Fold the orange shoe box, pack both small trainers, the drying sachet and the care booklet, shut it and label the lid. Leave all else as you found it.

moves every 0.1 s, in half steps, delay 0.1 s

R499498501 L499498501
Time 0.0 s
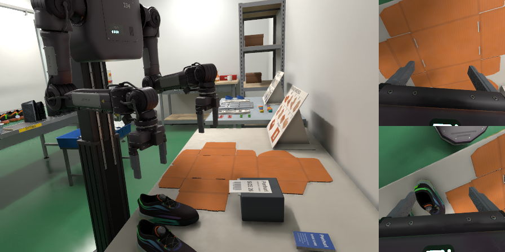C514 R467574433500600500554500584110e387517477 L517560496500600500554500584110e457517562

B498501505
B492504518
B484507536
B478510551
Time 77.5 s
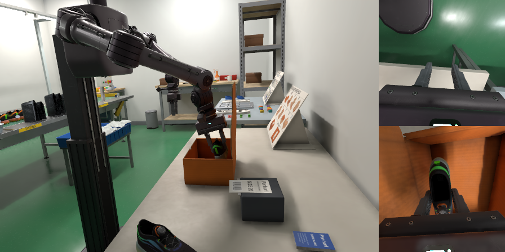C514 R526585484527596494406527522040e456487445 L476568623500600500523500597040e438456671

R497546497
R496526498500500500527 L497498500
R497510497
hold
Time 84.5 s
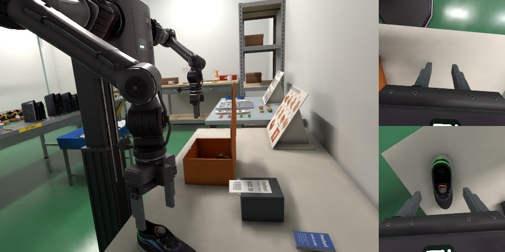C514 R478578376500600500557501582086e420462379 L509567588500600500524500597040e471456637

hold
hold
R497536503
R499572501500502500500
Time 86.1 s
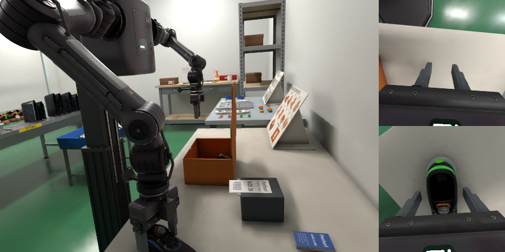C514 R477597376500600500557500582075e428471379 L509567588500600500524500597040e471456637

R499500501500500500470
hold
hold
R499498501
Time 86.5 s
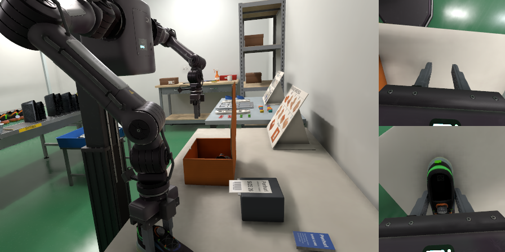C514 R478597377500600500557500582048e428471379 L509567588500600500524500597040e471456637

R499488501
R500472500
R499446499
R499424501499500499495
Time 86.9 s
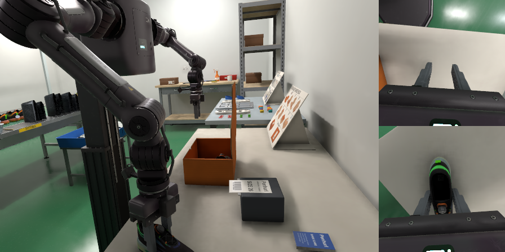C514 R478593376500600500557500582041e425468379 L509567587500600500524500597040e471456637

R499414501
R499412501
R499412501
R499420501
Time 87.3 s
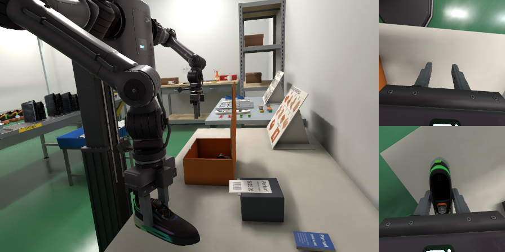C514 R477574376500600499557500582041e417459380 L509567588500600500524500597040e471456637

R499450501
hold
R499498501
hold
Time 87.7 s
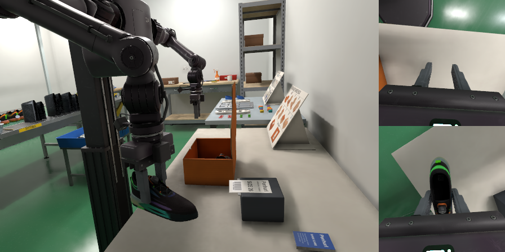C514 R477566377500600500557500582040e415457380 L509567588500600500524500597040e471456637

R501498504500496500500
R509496522500476500500
R515496540500454500500
R519496548500442500500
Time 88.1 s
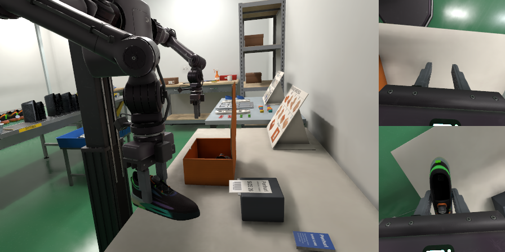C514 R479565380500600500546500589040e416458380 L509567588500600500524500597040e471456637

R520496549499442499500
R519496548499442499500
R520496549500442500500
R519496548500442500500
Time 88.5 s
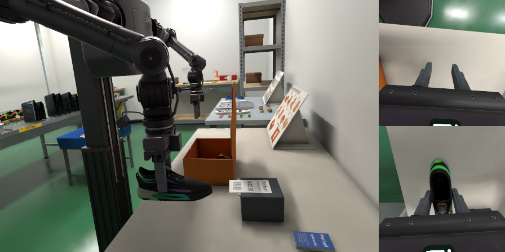C514 R484565390501600499503501600040e420461379 L509567588500600500524500597040e471456637

R519498548500442500500
R519498548499442499500
R520496549499442499500
R520494549500442500500
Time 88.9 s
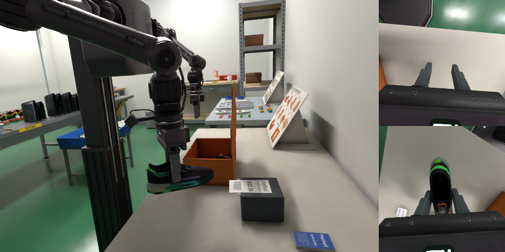C514 R488565401501600499459501591040e425465379 L509567588500600500524500597040e471456637

R519496548500442500500e538518500
R519496548499442499500e540516502
R519496548499442499500e540514502
R519498548500442500500e541518503
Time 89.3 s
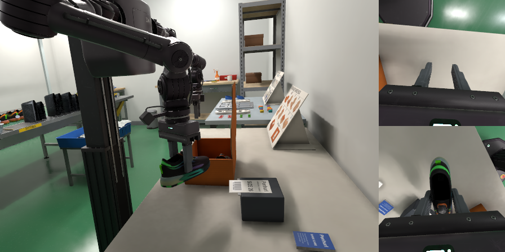C514 R493564411501600499423502564040e433468379 L509567588500600500524500597040e471456637

R520496549500444500500
R518498559500452500500
R518498567500462500500
R517500584500478500500e571526516
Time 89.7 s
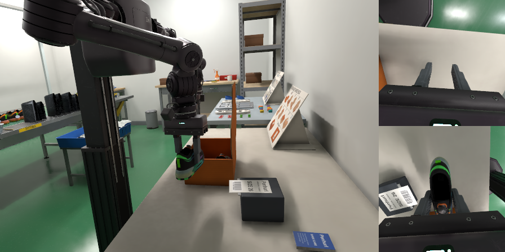C514 R498564423501600500404501529040e443474380 L509567588500600500524500597040e471456637

R517500598501490499500e589514524
R516502604e603502533
R516502607e611496545
R515502608e618486558
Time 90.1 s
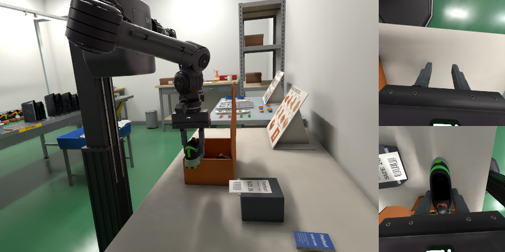C514 R502565445502600500402502522040e465475387 L509567588500600500524500597040e471456637

R513502607e616480571
R515500605e610470579
R515502603500500500500e598480590
R514510596
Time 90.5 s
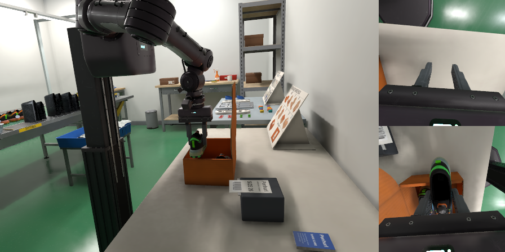C514 R505565466502600500403502522040e484471400 L509568588500600500524500597040e471456637

R513520588
R510538567
R505558547
R503580524
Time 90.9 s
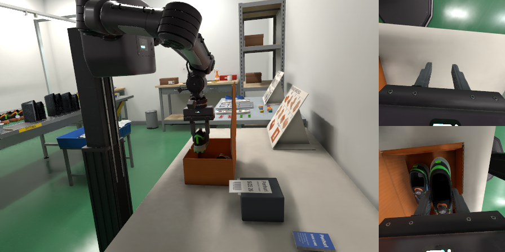C514 R508572486501600499402501522040e497478420 L509568588500600500524500597040e471456637

R501592507
R499582499
R497564497
R497544497
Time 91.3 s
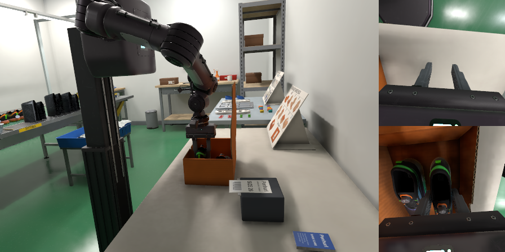C514 R509591488501600500403501522040e495487424 L509567588500600500524500597040e471456637

R497526497500500500520
R499512499
hold
hold
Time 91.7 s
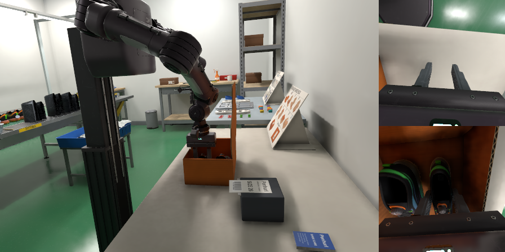C514 R509596488501600499402501522040e495489425 L509567588500600500524500597040e471456637

hold
hold
hold
hold
